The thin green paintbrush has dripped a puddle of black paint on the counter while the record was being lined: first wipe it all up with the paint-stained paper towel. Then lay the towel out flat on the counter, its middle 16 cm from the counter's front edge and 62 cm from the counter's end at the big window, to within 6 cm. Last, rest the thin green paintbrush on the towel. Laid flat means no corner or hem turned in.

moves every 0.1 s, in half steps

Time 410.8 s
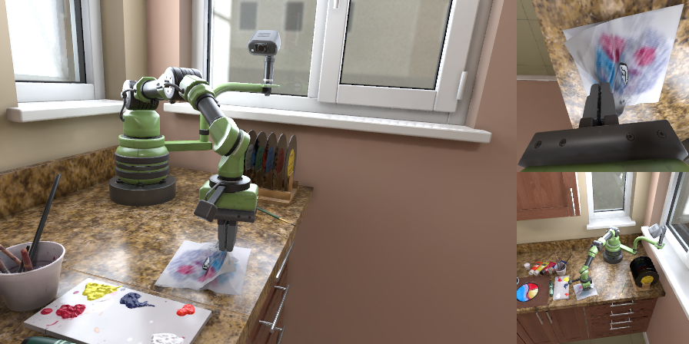C515 R489572386500600500400500509002

R428444505
R414446506
R406454508
R400468508
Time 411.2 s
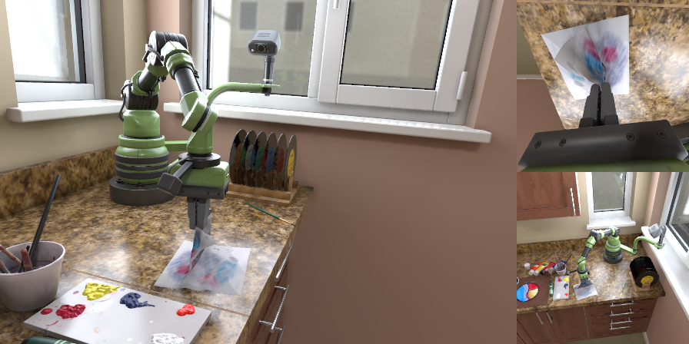C515 R474563387501600500400501509002

R396480508
R394492507
R398502508
R412508508
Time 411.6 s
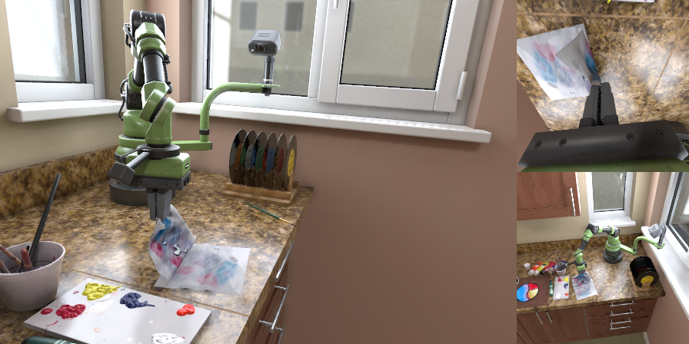C515 R457562389501600500400501509002

R430510505
R458506502
R480504501
hold
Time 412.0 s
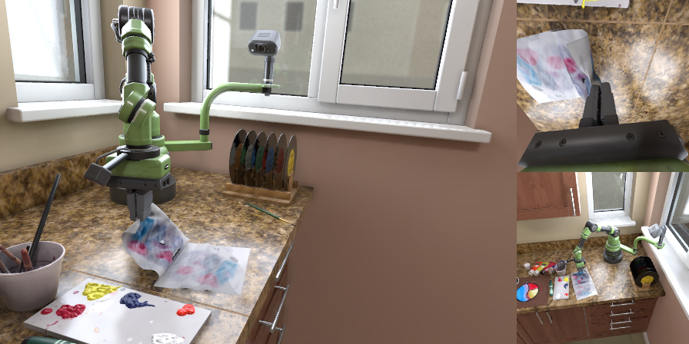C515 R450563390500600500400500508002

R498500500
hold
hold
hold
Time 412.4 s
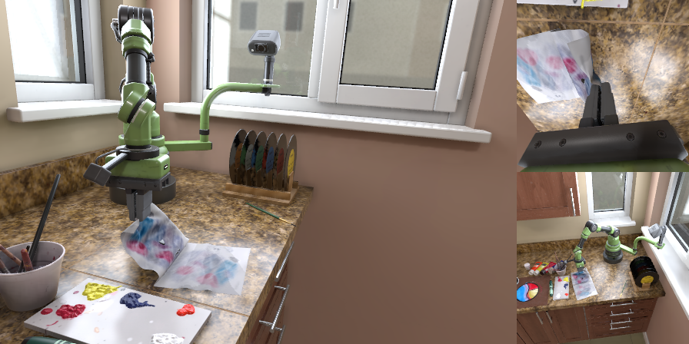C515 R449563390500600500400500509002

hold
hold
hold
hold
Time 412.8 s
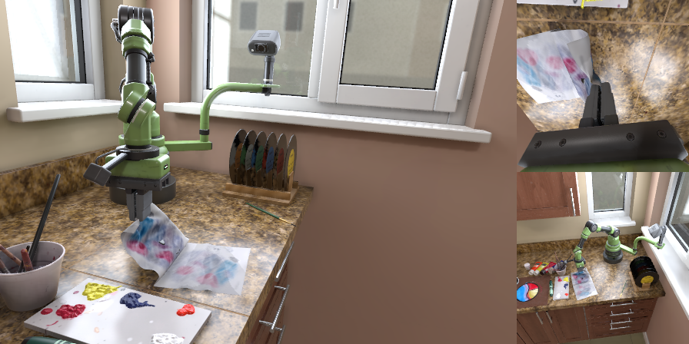C515 R449563390500600500400500509002

hold
R490510502
R478520501
R468530503
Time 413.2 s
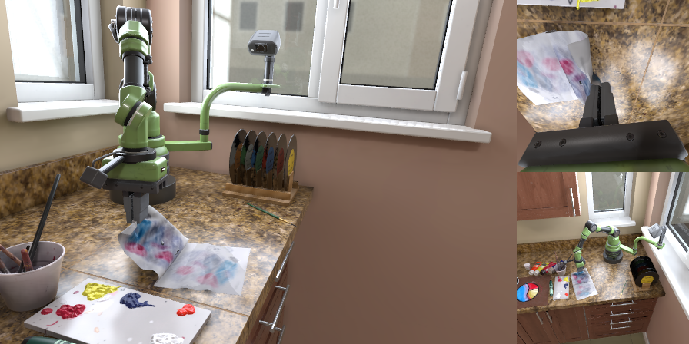C515 R447564390500600500400500509002

R462534502
R462536502
R462538502
R466540503
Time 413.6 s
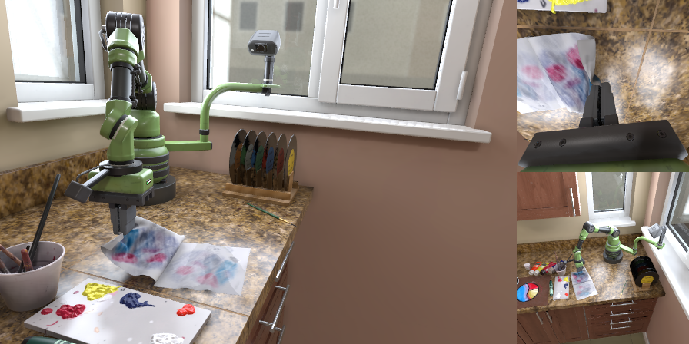C515 R441571390500600500400500509002

R470538503
R474538503
R478538503
R480538501
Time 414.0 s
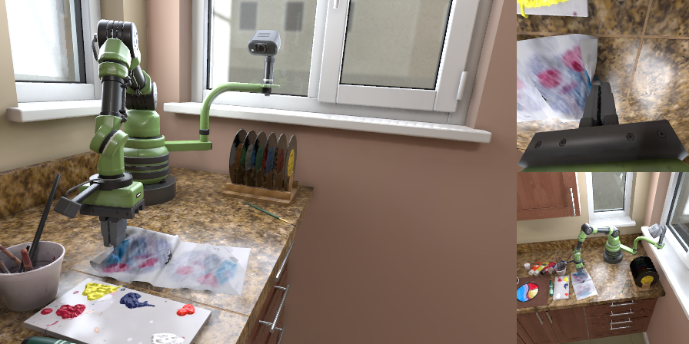C515 R437577391500600500400500509002

R484534501
R490522500
hold
hold
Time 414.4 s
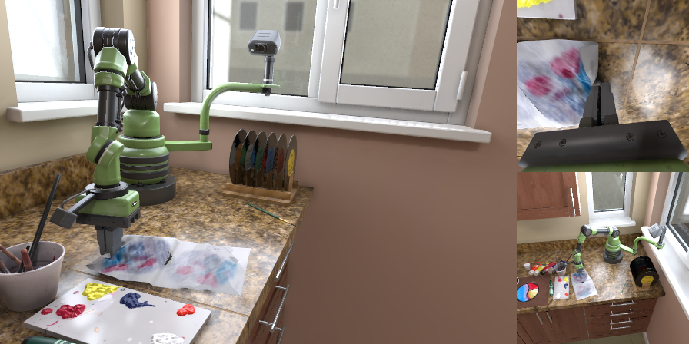C515 R435581391500600500400500509002

hold
hold
hold
hold
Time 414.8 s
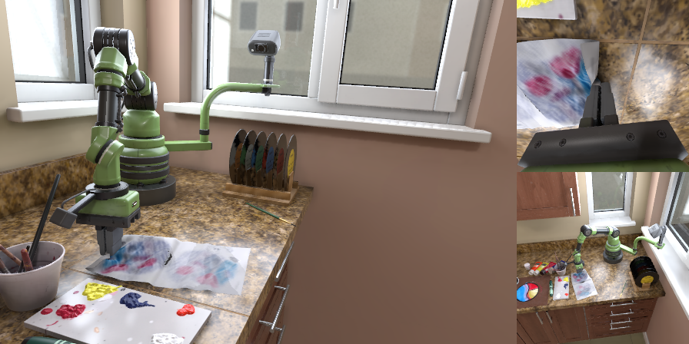C515 R435581391500600500400500509002

hold
hold
R504500500500500500528
R510500500500500500540
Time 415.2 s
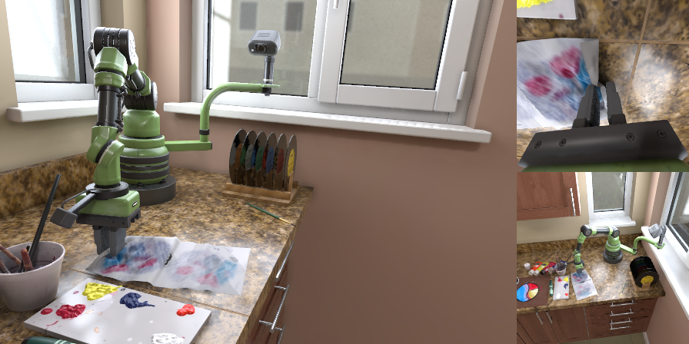C515 R435581391500600500400500509024

R518500499500500500540
R526500499500500500540
R534500497500500500530
R540502498500500500519
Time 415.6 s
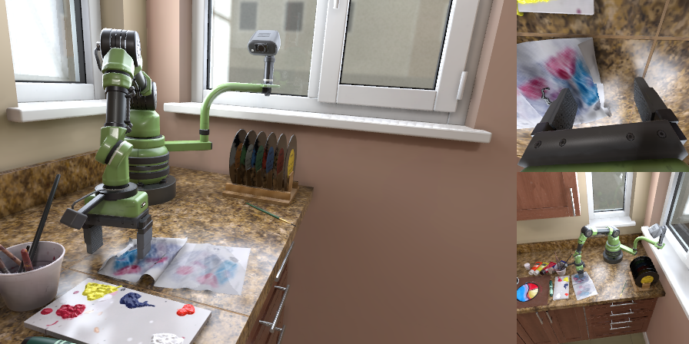C515 R439581391500600500400500509084

R540502498
R536500498
R524500499
hold
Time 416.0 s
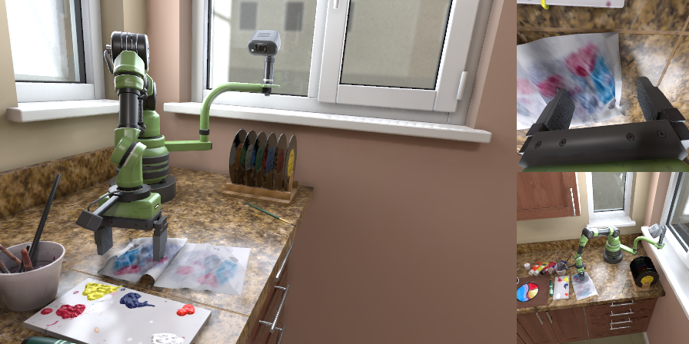C515 R445581390500600500400500509093

hold
hold
hold
hold
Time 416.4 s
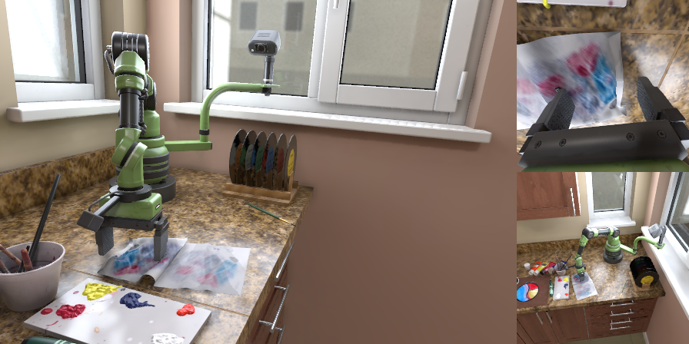C515 R445581390500600500400500509093

hold
hold
hold
hold
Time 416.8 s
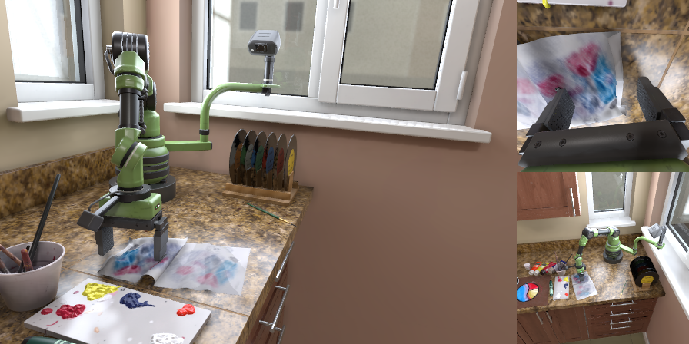C515 R445581390500600500400500509093

R500480500
R506464498500500500488
R528460497
R554474496500500500476
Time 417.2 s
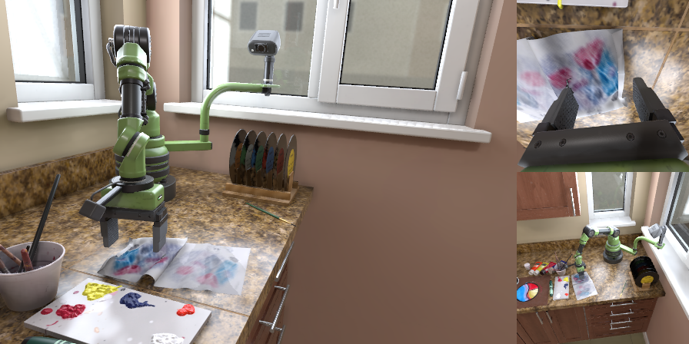C515 R447577390500600500400500509081

R572492495
R576506495
R558520496
R536532498
